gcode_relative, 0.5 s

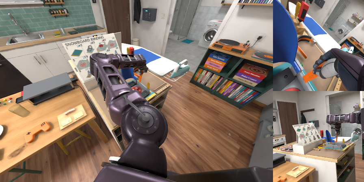R 160 -708 155, 13 -3 -99, -29 -96 -1, 0, tips 14 34 104, 20 45 105, 5 43 106, -8 36 47, -18 35 43. Base. Head -78 46. Camera 66 -81 608, 14 -68 -72, -98 -20 0

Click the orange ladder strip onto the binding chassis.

G91 G1 X-0.7 Y-2.2 Z23.7 A0.0 B0.0 C0.0 S0.4
M100 (thumb) -1.7 -3.3 1.3
M100 (index) 0.4 1.6 0.2
M100 (middle) 0.3 1.7 0.5
